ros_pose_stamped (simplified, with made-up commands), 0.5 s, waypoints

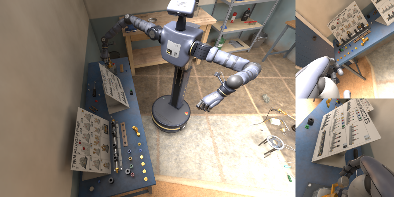R 394 -603 963, 0 0 -100, 79 61 0, 26, tips 14 27 124, 24 67 125, 6 68 125, -9 43 56, -22 42 51. L 419 460 1154, 0 0 -100, -88 48 0, 23, tips 17 -21 106, 16 -73 108, 6 -44 74, -10 -40 66, -21 -39 60. Base. Camera 998 563 1860, -45 -45 -77, -68 73 -4
right_pose: {position: {x: 0.3945, y: -0.6031, z: 0.9634}, orientation: {x: -0.442, y: -0.897, z: -0.001, w: 0.002}}
right_gripper: {position: 0.0260}
right_thumb: {thumb_x: 0.0144, thumb_y: 0.0268, thumb_z: 0.1240}
right_index: {index_x: 0.0238, index_y: 0.0674, index_z: 0.1252}
right_middle: {middle_x: 0.0061, middle_y: 0.0682, middle_z: 0.1253}
right_ring: {ring_x: -0.0094, ring_y: 0.0425, ring_z: 0.0556}
right_little: {little_x: -0.0218, little_y: 0.0418, little_z: 0.0507}
left_pose: {position: {x: 0.4189, y: 0.4599, z: 1.1538}, orientation: {x: -0.512, y: 0.859, z: -0.002, w: 0.001}}
left_gripper: {position: 0.0228}
left_thumb: {thumb_x: 0.0168, thumb_y: -0.0206, thumb_z: 0.1063}
left_index: {index_x: 0.0164, index_y: -0.0732, index_z: 0.1079}
left_middle: {middle_x: 0.0064, middle_y: -0.0437, middle_z: 0.0738}
left_ring: {ring_x: -0.0098, ring_y: -0.0404, ring_z: 0.0660}
left_little: {little_x: -0.0211, little_y: -0.0388, little_z: 0.0599}
base: {forward: 0.0000, left: 0.0000, turn_left: 0.000}

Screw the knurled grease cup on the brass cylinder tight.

right_pose: {position: {x: 0.3948, y: -0.6032, z: 0.9636}, orientation: {x: -0.442, y: -0.897, z: -0.001, w: 0.002}}
right_gripper: {position: 0.0297}
right_thumb: {thumb_x: 0.0153, thumb_y: 0.0243, thumb_z: 0.1240}
right_index: {index_x: 0.0239, index_y: 0.0692, index_z: 0.1252}
right_middle: {middle_x: 0.0062, middle_y: 0.0699, middle_z: 0.1253}
right_ring: {ring_x: -0.0104, ring_y: 0.0417, ring_z: 0.0635}
right_little: {little_x: -0.0220, little_y: 0.0399, little_z: 0.0569}
left_pose: {position: {x: 0.4190, y: 0.4600, z: 1.1537}, orientation: {x: -0.512, y: 0.859, z: -0.002, w: 0.001}}
left_gripper: {position: 0.0229}
left_thumb: {thumb_x: 0.0169, thumb_y: -0.0207, thumb_z: 0.1063}
left_index: {index_x: 0.0163, index_y: -0.0727, index_z: 0.1076}
left_ring: {ring_x: -0.0098, ring_y: -0.0404, ring_z: 0.0657}
left_little: {little_x: -0.0209, little_y: -0.0387, little_z: 0.0599}
base: {forward: -0.0001, left: -0.0001, turn_left: 0.000}
